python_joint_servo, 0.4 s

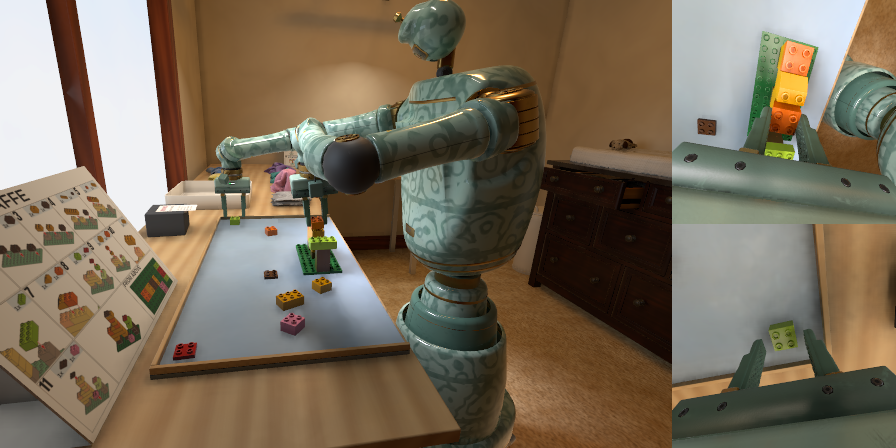R joints 88 34 -84 47 112 -96 -48, 646 -353 47, 0 0 -100, 100 1 0, 48. L joints 88 15 -84 105 118 -109 -144, 410 -12 118, -10 -11 -99, -99 -2 11, 30. Torso joints 238. Base. Camera 526 848 377, -18 -94 -30, -98 18 3
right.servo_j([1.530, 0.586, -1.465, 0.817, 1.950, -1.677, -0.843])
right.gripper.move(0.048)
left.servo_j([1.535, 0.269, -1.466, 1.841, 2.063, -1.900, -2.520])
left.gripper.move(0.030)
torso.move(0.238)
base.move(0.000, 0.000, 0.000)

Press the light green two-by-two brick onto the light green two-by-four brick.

right.servo_j([1.496, 0.564, -1.458, 0.772, 1.923, -1.634, -0.880])
left.servo_j([1.528, 0.257, -1.474, 1.846, 2.043, -1.894, -2.505])
left.gripper.move(0.021)
